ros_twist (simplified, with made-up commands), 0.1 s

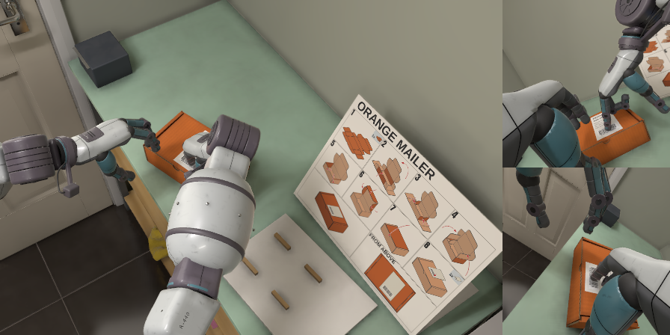R 708 -131 885, -2 -8 -100, 25 97 -9, 87, tips 21 -14 152, 21 132 152, 9 55 93. L 618 -22 951, 41 -15 -90, -91 -6 -41, 62, tips 21 -17 154, 30 -99 155, 6 -99 155. Base. Camera 259 -704 1932, 42 40 -81, 69 -73 0

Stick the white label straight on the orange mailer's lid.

right_twist: {linear: {x: 0.081, y: 0.005, z: 0.045}, angular: {x: 0.00, y: 0.00, z: 0.00}}
right_gripper: {position: 0.089}
right_thumb: {thumb_x: 0.000, thumb_y: 0.000, thumb_z: 0.000}
right_index: {index_x: 0.000, index_y: 0.000, index_z: 0.000}
right_middle: {middle_x: 0.000, middle_y: 0.000, middle_z: 0.000}
left_twist: {linear: {x: -0.082, y: 0.046, z: 0.028}, angular: {x: 0.00, y: 0.00, z: 0.00}}
left_gripper: {position: 0.078}
left_thumb: {thumb_x: 0.000, thumb_y: 0.036, thumb_z: 0.000}
left_index: {index_x: 0.000, index_y: -0.034, index_z: 0.000}
left_middle: {middle_x: 0.000, middle_y: -0.034, middle_z: 0.000}
cmd_vel: {linear: {x: 0.000, y: 0.000}, angular: {z: 0.00}}
